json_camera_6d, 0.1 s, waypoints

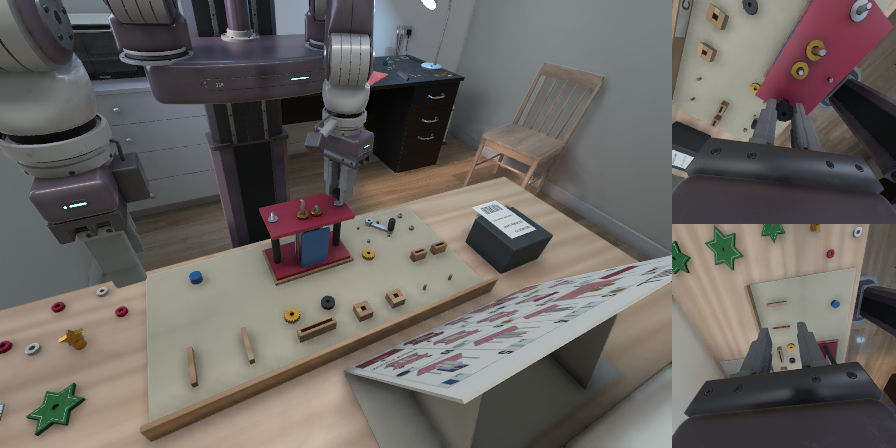R -229 38 339, -6 76 65, -46 -60 66, 37. L 6 -63 585, -5 76 65, -77 -44 46, 24. Base. Camera 497, 5 -76 -65
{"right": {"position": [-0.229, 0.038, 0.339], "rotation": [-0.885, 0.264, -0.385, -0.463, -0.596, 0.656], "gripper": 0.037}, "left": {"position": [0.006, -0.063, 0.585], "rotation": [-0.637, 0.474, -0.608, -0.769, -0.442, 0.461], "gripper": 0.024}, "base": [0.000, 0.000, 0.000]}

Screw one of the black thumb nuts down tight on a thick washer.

{"right": {"position": [-0.229, 0.038, 0.339], "rotation": [-0.885, 0.264, -0.385, -0.463, -0.596, 0.656], "gripper": 0.037}, "left": {"position": [0.006, -0.060, 0.591], "rotation": [-0.645, 0.473, -0.600, -0.762, -0.450, 0.465], "gripper": 0.000}, "base": [0.000, 0.000, 0.001]}
